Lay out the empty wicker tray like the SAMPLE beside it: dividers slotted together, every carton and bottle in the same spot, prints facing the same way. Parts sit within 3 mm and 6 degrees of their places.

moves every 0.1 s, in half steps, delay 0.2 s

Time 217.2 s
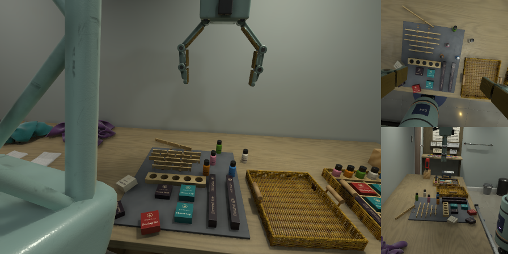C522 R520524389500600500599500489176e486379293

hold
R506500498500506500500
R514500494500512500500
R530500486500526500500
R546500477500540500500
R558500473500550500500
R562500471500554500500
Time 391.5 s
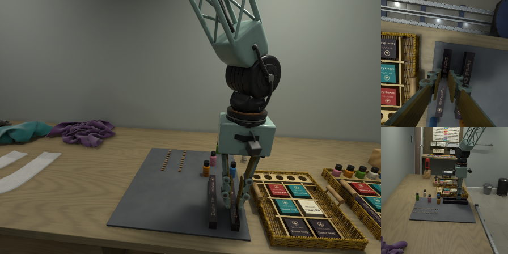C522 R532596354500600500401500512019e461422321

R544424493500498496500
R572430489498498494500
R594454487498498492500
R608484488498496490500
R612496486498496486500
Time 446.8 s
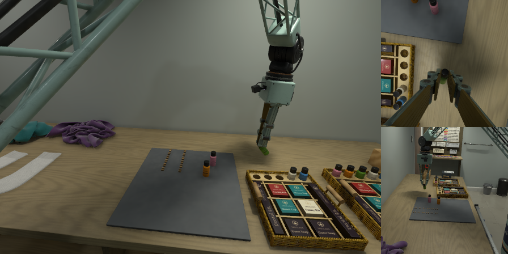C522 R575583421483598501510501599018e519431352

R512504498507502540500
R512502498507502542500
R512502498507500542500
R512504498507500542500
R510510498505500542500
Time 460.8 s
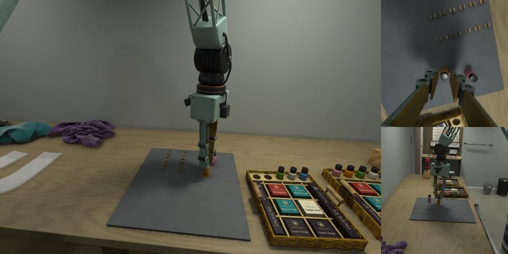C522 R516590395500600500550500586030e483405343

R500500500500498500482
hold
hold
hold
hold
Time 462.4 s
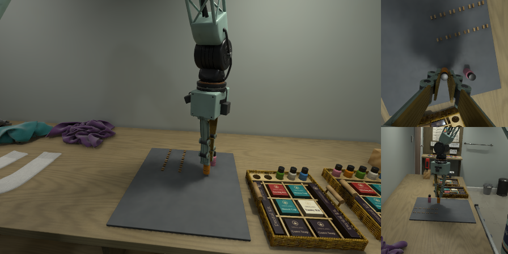C522 R517585395500600501548499587018e482402339

R588472489498482500500
R600490487500480500500
R602498486500478498500
R604502484500478496500
R602502484500478496500
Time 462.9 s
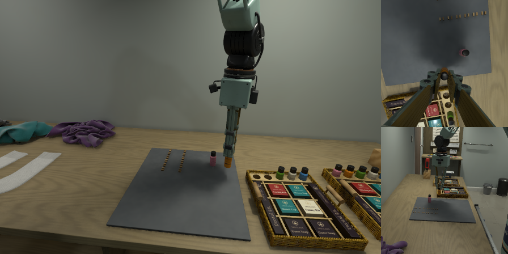C522 R540578391498600500533500594018e493403333

R602500484500480496500
R598504487500480496500
R582512489498482496500
R562522493500488494500
R536528497500494494500
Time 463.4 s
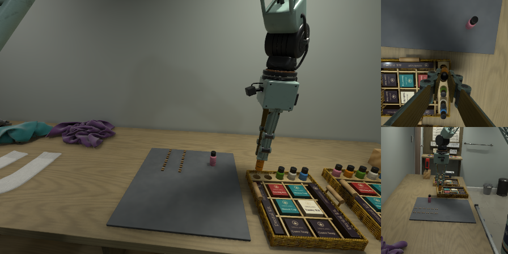C522 R565579388497600500515500599018e507410332

R512526498
R500518500
hold
hold
R500500500
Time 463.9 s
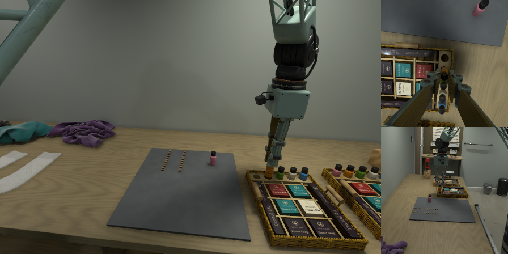C522 R570584387500600500512500599018e511413334

hold
R500502500
R498506500500502500500
R498510500
R500510500
R502510500
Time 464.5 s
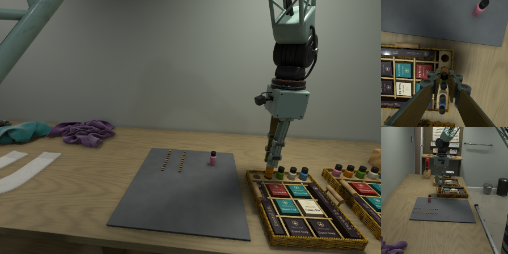C522 R570585387500600500513500599018e511413334

R500510500
R500512500
R500512500
R500512500
R500510500
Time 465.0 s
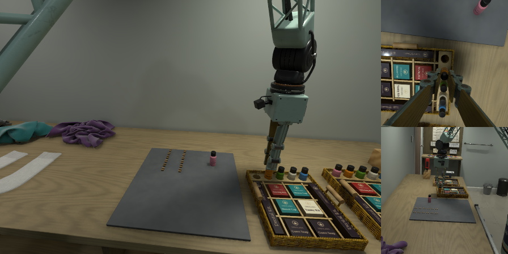C522 R570588387500600500513500599018e512414335

R500510500
R500510500
hold
R500500500500500500510
R500500500500500500506
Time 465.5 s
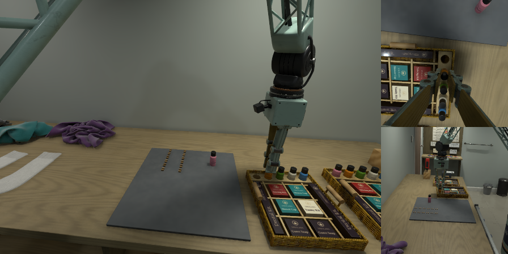C522 R570590387500600500513500599018e513416336

hold
hold
hold
hold
R500486500
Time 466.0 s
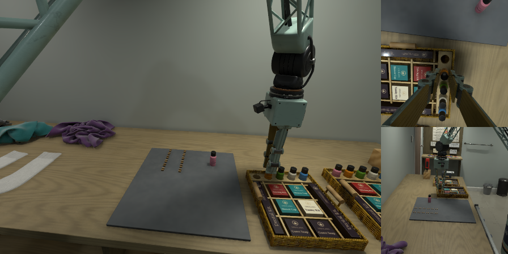C522 R570590387500600500513500599024e513416336

R498470500500500500506
R486456506
R470458516
R444472531
R423490541
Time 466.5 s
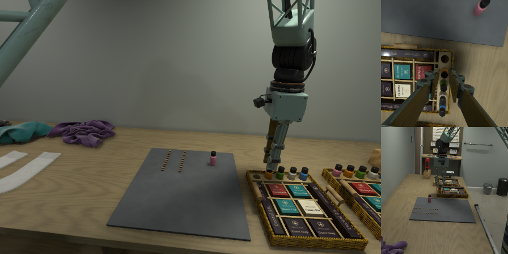C522 R568584388500600500513500599030e508411334

R411500549
R409498549
R407500549
R407502549
R411500549
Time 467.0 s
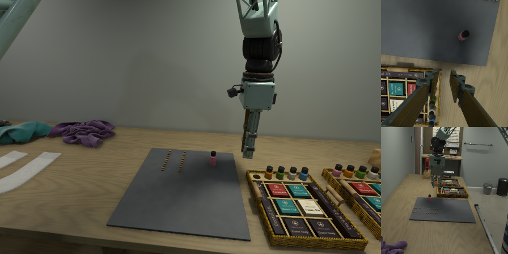C522 R547581400501600500513500599030e494408340

R417500545
R436500533
R458502523
R482500510
hold
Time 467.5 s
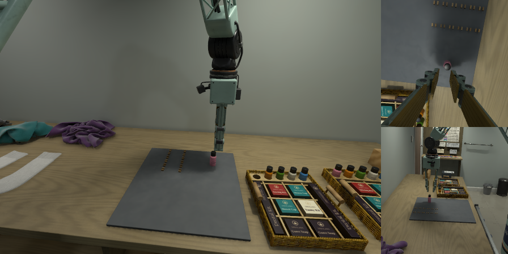C522 R526581410502600499513501599030e484407346

hold
hold
R498516502
R496532502
R496542502
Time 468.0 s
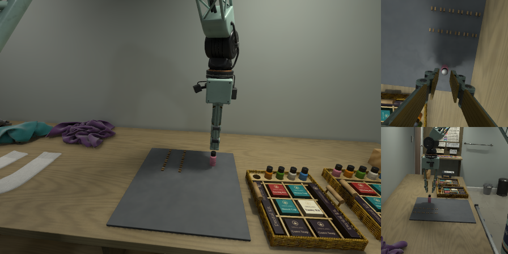C522 R524581411500600500513500599030e484407347

R498538500
R500526500
R500514500
hold
hold
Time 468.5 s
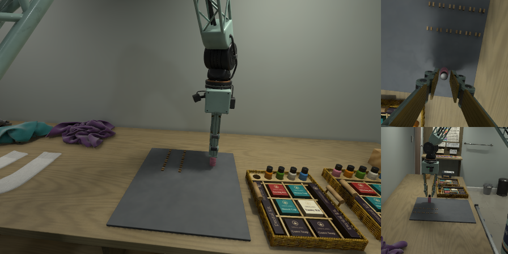C522 R524590412500600500513500599030e487411351

hold
R500500500500500500482
hold
hold
hold
hold
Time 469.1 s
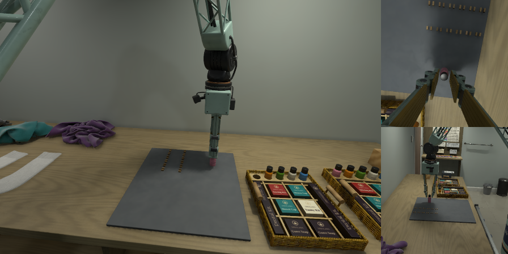C522 R524590412500600500513500599020e487411351

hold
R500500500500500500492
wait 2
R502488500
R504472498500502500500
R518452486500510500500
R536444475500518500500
